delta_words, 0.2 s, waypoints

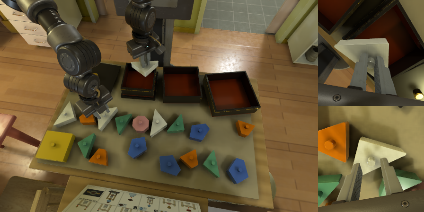R -217 626 295, 0 100 1, 73 0 69, 31. L -52 554 486, 0 100 0, -84 0 -55, 12. Base. Camera 696, 1 89 46, 100 -1 0

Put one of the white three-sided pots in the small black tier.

R right 0 L left 20 down 5 away 17 cw 7 close 3 B500500500
